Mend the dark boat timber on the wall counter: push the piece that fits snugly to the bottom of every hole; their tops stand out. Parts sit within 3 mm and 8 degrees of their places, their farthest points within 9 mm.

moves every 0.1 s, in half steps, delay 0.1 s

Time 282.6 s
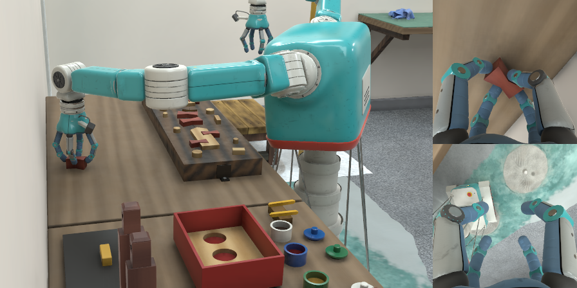C521 R534604768501600500595499531060t500464623i536500623m500537623r463500624e608556791 L409643590500600500492500400013t500513624i530500623m500487624r471500624e477582550

L510502505t500477482i464500480m500533472r537500478
Lt500470474i456500468m500540459r545500466
Li457500469
L508496503t500472477i458500470m500538461
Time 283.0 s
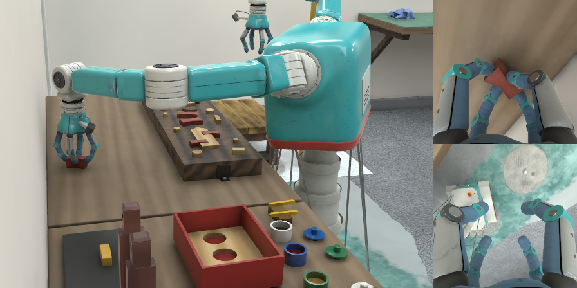C521 R534604768501600500595499531060t500464623i536500623m500537623r463500624e608556791 L409643590500600500492500400008t500511622i527500622m500489622r474500622e477582550

L508480503
L508458505
L513434511502510502500
L522424520502520500500
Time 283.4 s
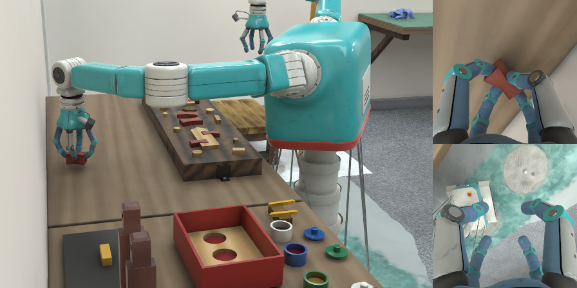C521 R534604768501600500595499531060t500464623i536500623m500537623r463500624e608556791 L409637590500600500492500400008t500511622i527500622m500489622r474500622e477578550

L536432540502540500500
L551452561500558500500
L556472569500566500500
L556486569500566500500
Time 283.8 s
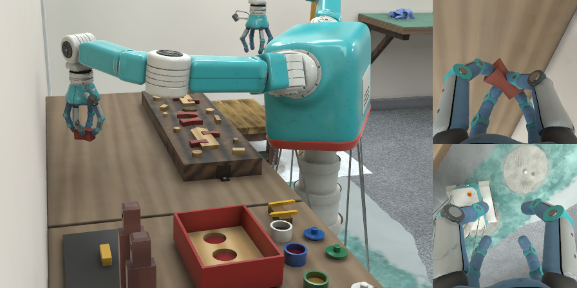C521 R534604768501600500595499531060t500464623i536500623m500537623r463500624e608556791 L418623602500600500454500411008t500511622i527500622m500489622r474500622e478574551

L556496569502566500500
L558500570502566500500
L558500570500566500500
L556500569500566500500
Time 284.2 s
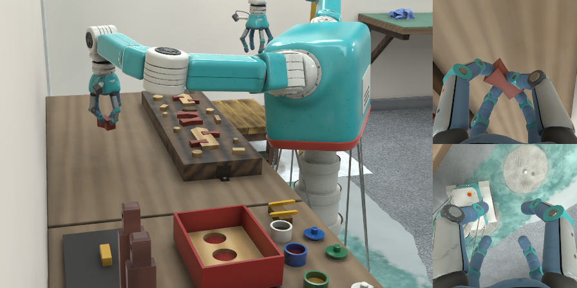C521 R534604768501600500595499531060t500464623i536500623m500537623r463500624e608556791 L428623615500600501421500439008t500511622i527500622m500489622r474500622e475574554

L556500569502566498500
L556500569502566498500
L558500570502568500500
L558500570500568500500
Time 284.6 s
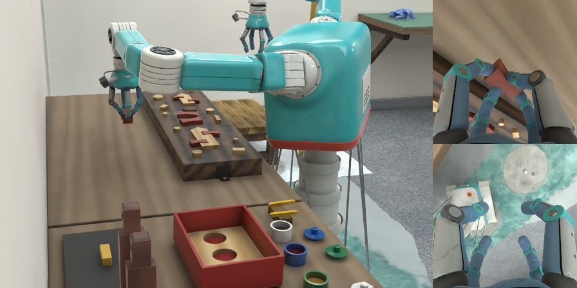C521 R534604768501600500595499531060t500464623i536500623m500537623r463500624e608556791 L439623630500600501401501484008t500511622i527500622m500489622r474500622e472575562

L556500569500566500500
L556500569502566500500
L558498570502566498500
L558498570500566498500e486508585
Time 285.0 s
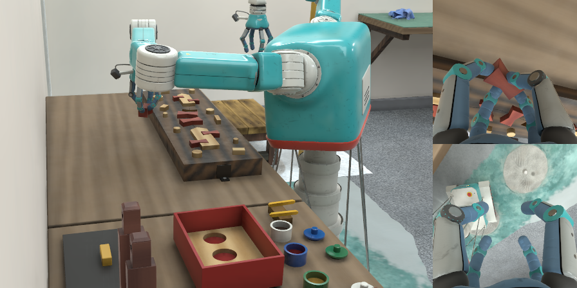C521 R534604768501600500595499531060t500464623i536500623m500537623r463500624e608556791 L450623646501600501406500534008t500511622i527500622m500489622r474500622e469576574

L556500569500566500500
L556500569502566500500
L558504570502566500500
L556500569502566500500
